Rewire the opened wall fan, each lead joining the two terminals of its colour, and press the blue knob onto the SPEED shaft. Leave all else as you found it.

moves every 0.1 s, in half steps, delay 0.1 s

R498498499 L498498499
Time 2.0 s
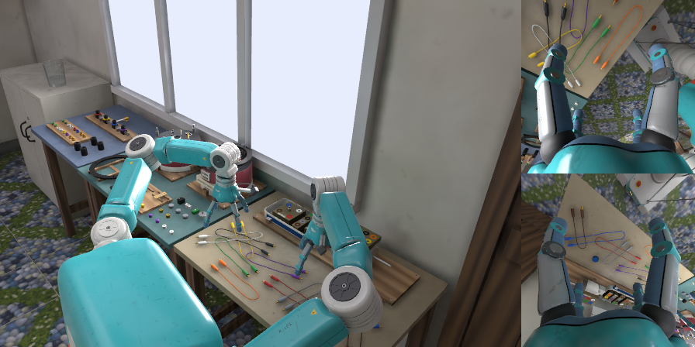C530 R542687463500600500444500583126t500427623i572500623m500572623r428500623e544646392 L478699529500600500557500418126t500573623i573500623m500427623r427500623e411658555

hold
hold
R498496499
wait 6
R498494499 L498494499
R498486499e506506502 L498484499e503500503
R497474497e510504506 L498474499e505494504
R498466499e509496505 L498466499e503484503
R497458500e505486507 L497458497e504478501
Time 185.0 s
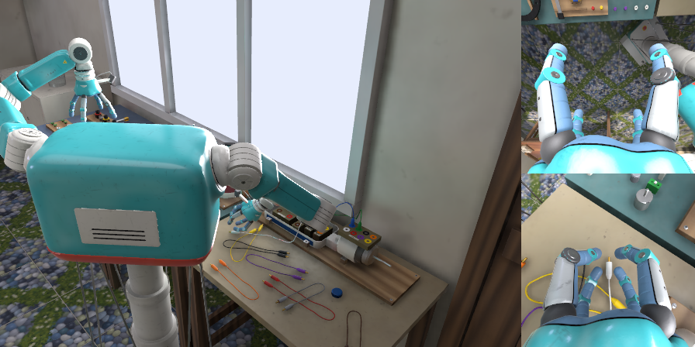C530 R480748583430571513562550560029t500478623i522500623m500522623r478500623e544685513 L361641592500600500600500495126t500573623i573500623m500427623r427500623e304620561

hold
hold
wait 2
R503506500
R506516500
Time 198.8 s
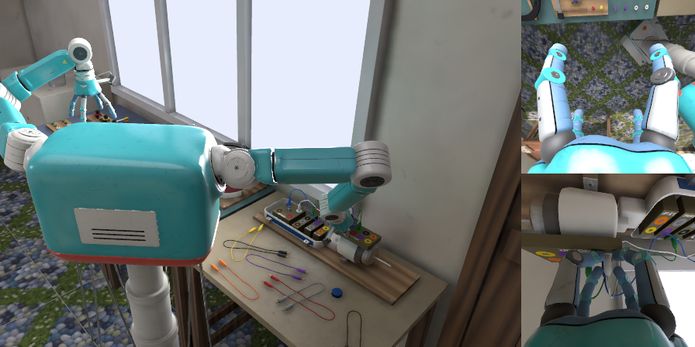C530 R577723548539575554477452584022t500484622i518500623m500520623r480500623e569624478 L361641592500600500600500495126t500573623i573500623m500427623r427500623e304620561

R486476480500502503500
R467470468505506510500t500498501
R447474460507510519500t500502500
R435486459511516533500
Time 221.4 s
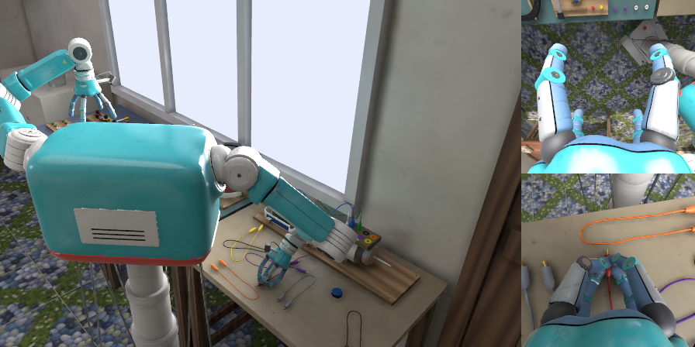C530 R507756516440570461502550586002t500497620i506500623m500513620r487500620e550682475 L361641592500600500600500495126t500573623i573500623m500427623r427500623e304620561

R503504497e455540469
R503488497e474520478
R508468499503500497500e500494482
R531438503518496497500t500524479i462500458m500467471r533500471e525464471
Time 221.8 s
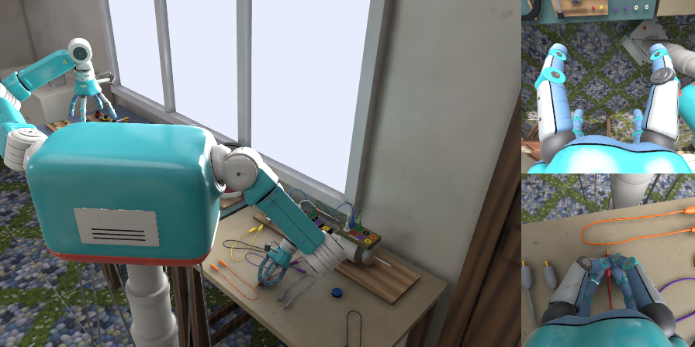C530 R507753516441571462503550587002t500498620i505500623m500513620r487500620e546686470 L361641592500600500600500495126t500573623i573500623m500427623r427500623e304620561

R557418510537488497500t500520484i466500468m500472479r527500479e538442459
R583418514554482496500t500518486i468500470m500474481r526500481e537430448
R596430517562478493500t500520484i466500467m500472479r528500479
R601444518564474490500t500522481i463500462m500469474r531500474
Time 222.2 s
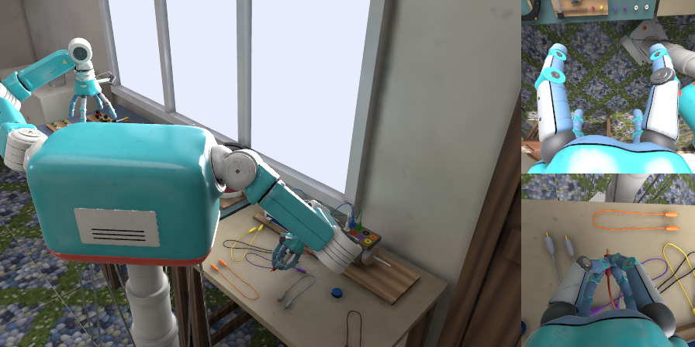C530 R524737519447583482493516598002t500497620i506500623m500513620r487500620e553672459 L361641592500600500600500495126t500573623i573500623m500427623r427500623e304620561

R598452518566472485500t500518486i467500470m500474481r526500481
R593456517565470480500e483476443
R592458516562468474500t500520484i466500467m500472479r528500479e473490445
R590458515560468470500
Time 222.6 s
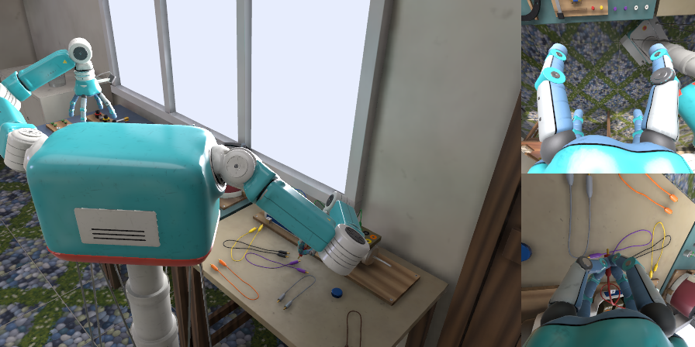C530 R544728524459590514470473592002t500497620i506500623m500513620r487500620e551666447 L361641592500600500600500495126t500573623i573500623m500427623r427500623e304620561

R591458518559470466500t500519485i466500469m500473480r527500480
R593458517555470461500t500520484i466500468m500472479r528500479
R596458517551470457500i466500467
R601456521549472453500t500518486i467500470m500474481r526500481
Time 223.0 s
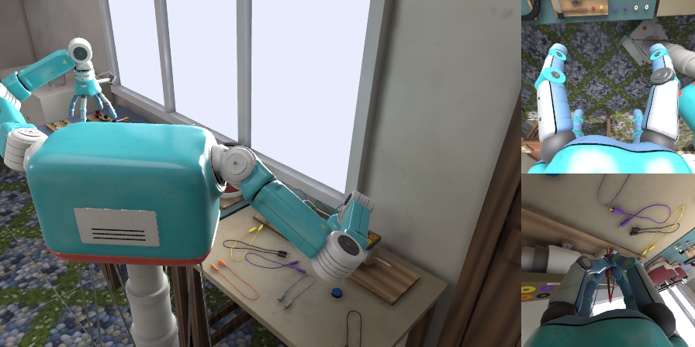C530 R565719529478587543441453565002t500497620i506500623m500513620r487500620e546665440 L361641592500600500600500495126t500573623i573500623m500427623r427500623e304620561

R601460527545474454500
R585480539535480459500t500520484i466500467m500472478r528500478
R559500551526486467500t500519486i467500470m500474481r526500481
R528514548513492482500t500521482i464500464m500470476r529500476
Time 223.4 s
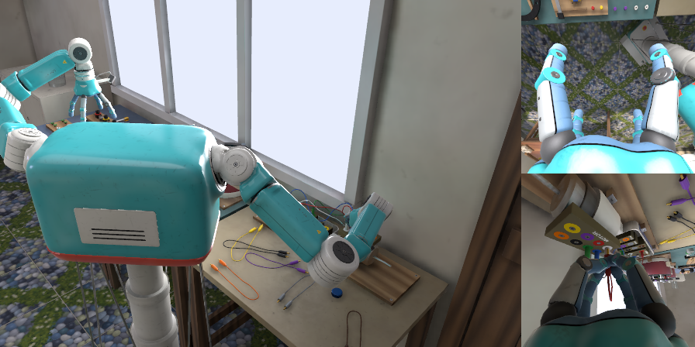C530 R583714537494577564419459542002t500497620i506500623m500513620r487500620e545670444 L361641592500600500600500495126t500573623i573500623m500427623r427500623e304620561

R507516535t500518486i467500470m500474481r526500481
R500510518
hold
R498498499
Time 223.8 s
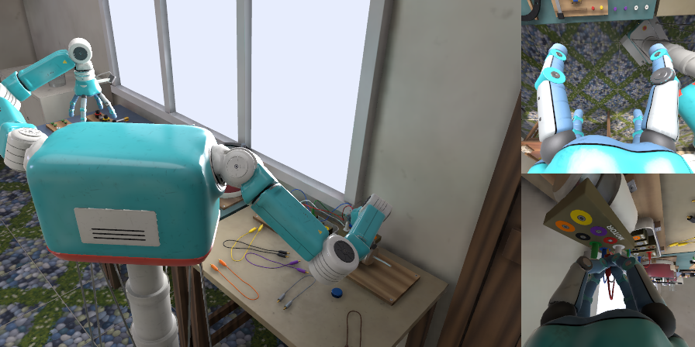C530 R584717542495576565418460541002t500497620i506500623m500513620r487500620e546672447 L361641592500600500600500495126t500573623i573500623m500427623r427500623e304620561

hold
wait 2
R498504499499512510500
R497510497498522517500
R497512497498516514500
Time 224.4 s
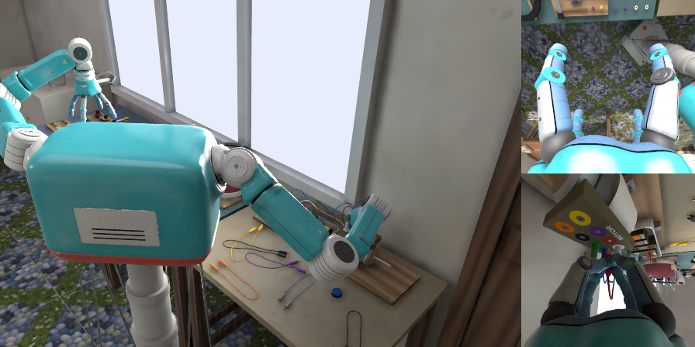C530 R584718542495576565422457546002t500497620i506500623m500513620r487500620e546673447 L361641592500600500600500495126t500573623i573500623m500427623r427500623e304620561

R498512499
R501510498
R501508498
R500506500
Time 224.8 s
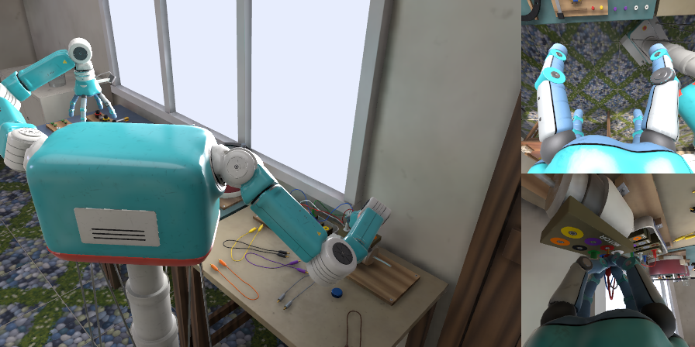C530 R584721542495576564426454549002t500497620i506500623m500513620r487500620e545674448 L361641592500600500600500495126t500573623i573500623m500427623r427500623e304620561

R498508499500502500500
Rt500521482i464500464m500470476r529500476
Rt500524479i462500459m500467472r532500472
Rt500526476i460500453m500465467r535500467
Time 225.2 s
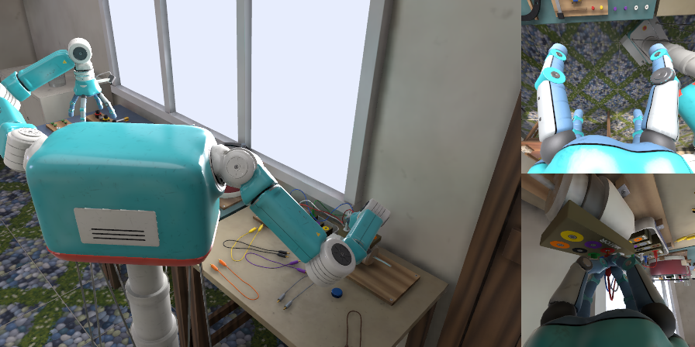C530 R584721542496576565427453550002t500498620i505500623m500513620r487500620e545675448 L361641592500600500600500495126t500573623i573500623m500427623r427500623e304620561

hold
hold
R501502498499502502500
R500502500499502504500
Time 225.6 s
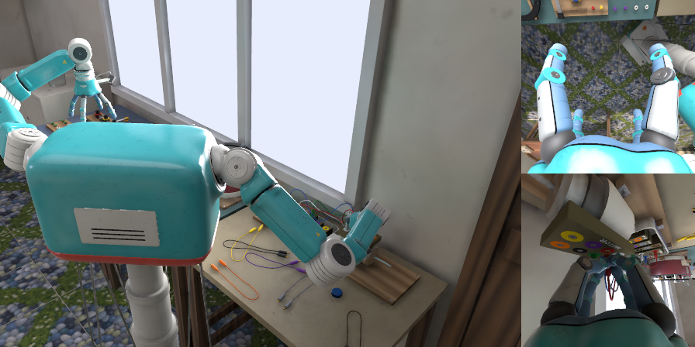C530 R584721542496576565427453550002t500498620i505500623m500513620r487500620e545675448 L361641592500600500600500495126t500573623i573500623m500427623r427500623e304620561

R500506500
R500512500
R500518500
R500520500
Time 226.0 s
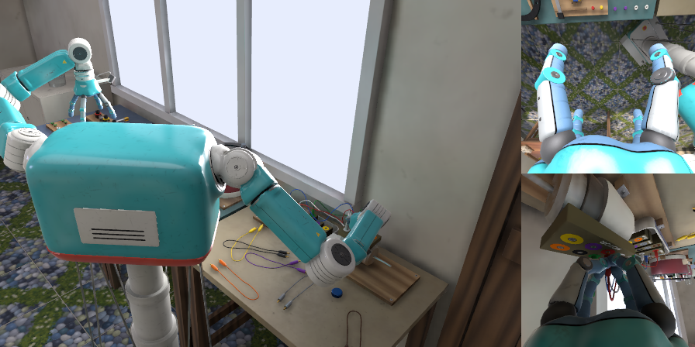C530 R584722542495576565428452550002t500498620i505500623m500513620r487500620e545675448 L361641592501600500600500495126t500573623i573500623m500427623r427500623e304620561

R500526500
R500530500
R500528500
R500526500
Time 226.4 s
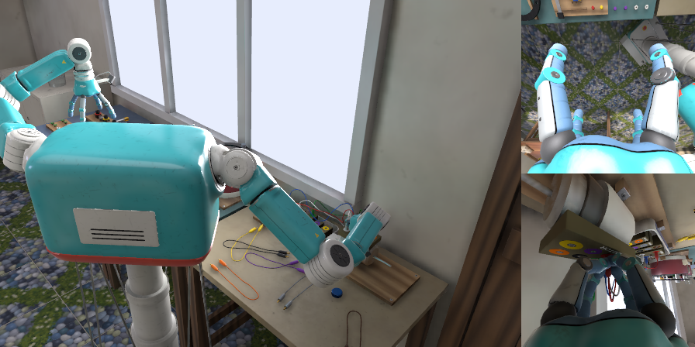C530 R584724542495575566428452550002t500498620i505500623m500513620r487500620e544676449 L360641592501600500600499495126t500573623i573500623m500427623r427500623e304620561

hold
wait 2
R500514500
R500504500
R500498500
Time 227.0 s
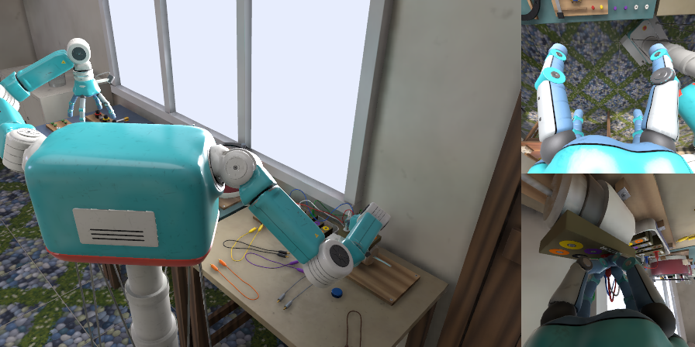C530 R584723542495576565428452550002t500498620i505500623m500513620r487500620e544676449 L361641592501600500600499495126t500573623i573500623m500427623r427500623e304620561

R500494500
hold
Rt500519484i468500470m500473479r527500479
R500496500t500507495i487500492m500489494r510500494
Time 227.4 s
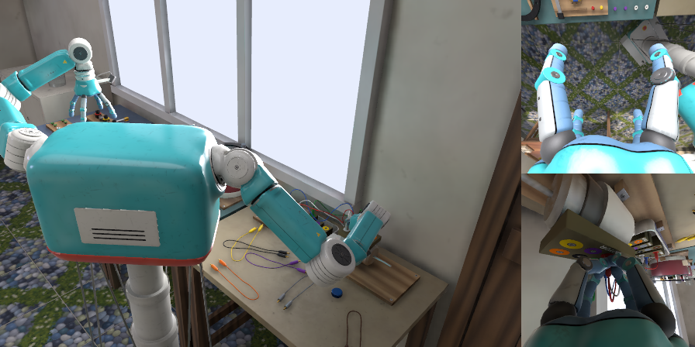C530 R584723542495576564428453551002t500498620i505500623m500513620r487500620e545675449 L361641592500600500600500495126t500573623i573500623m500427623r427500623e304620561

Rt500499500i501500500m500501500r499500500
R500498500t500498500i502500500m500502500r498500500
R500500500t500497500i502500499m500503500r497500500
Rt500496500i502500499m500504500r497500500
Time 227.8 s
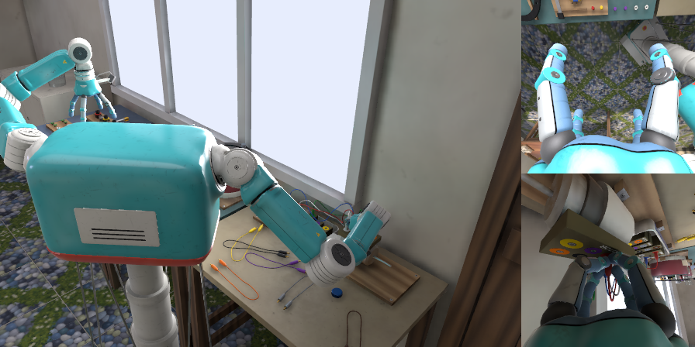C530 R584723542495576564428452550007t500495620i509500624m500516620r484500621e545676449 L361641592500600500600500495126t500573623i573500623m500427623r427500623e304620561

R500498500t500490501i509500499m500508501r492500501
Rt500489502m500511502r490500502
Rt500491502m500508502r493500502
Rt500491502i508500501m500507502r494500502
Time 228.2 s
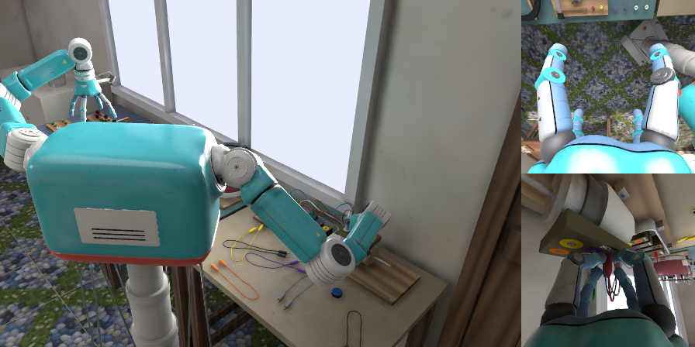C530 R584723542495576565428452550026t500485622i516500623m500525622r476500622e545676449 L361641592500600500600500495126t500573623i573500623m500427623r427500623e304620561

Rt500492501i507500501m500501501r498500501
Rt500492502i507500501m500498501r501500501
Rt500492501i506500500m500495500r503500500
Rt500492502i506500501m500496500
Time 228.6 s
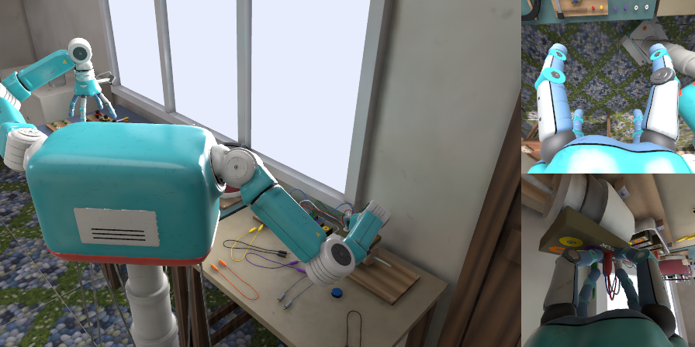C530 R584723542495576565428452550031t500480622i521500623m500525623r475500623e545675449 L361641592500600500600500495126t500573623i573500623m500427623r427500623e304620561

Rt500492502
Rt500495502i502500501r502500500
R501502496t500502500i494500498m500493497r508500497
R500492487t500507498i487500495m500487494r514500494
R494478476498500499500t500509497i484500493m500485493r516500493
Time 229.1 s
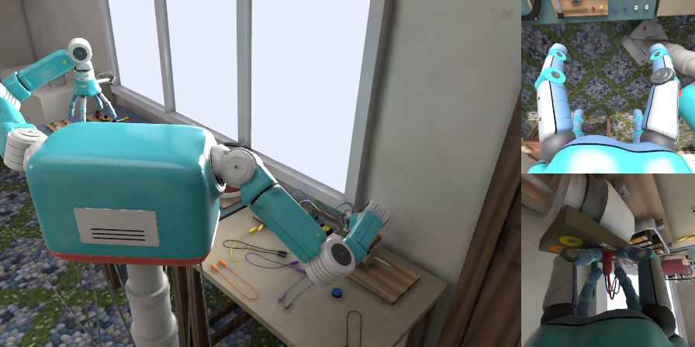C530 R584723542495576565428452550026t500480622i520500622m500520622r480500622e545675448 L361641592500600500600500495126t500573623i573500623m500427623r427500623e304620561

R461470477493496486500t500496502i505500502m500505502r495500502
R429476484487488473500m500510505
R412496501479480458500r488500505e493486475
R431508512480480462500
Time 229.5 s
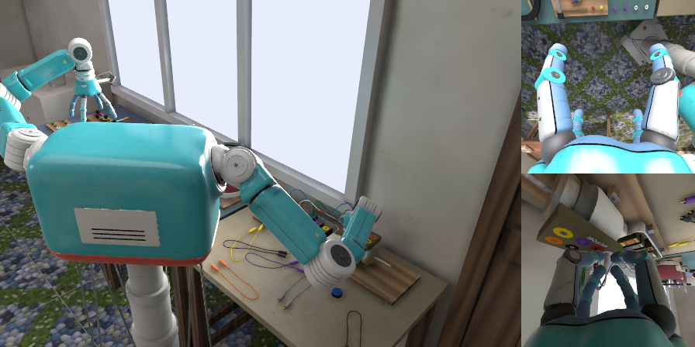C530 R574718538502581559419467549026t500479623i519500622m500519622r481500622e543671441 L361641592500600500600500495126t500573623i573500623m500427623r427500623e304620561

R468506512490490481500
R495500503
hold
R498496499
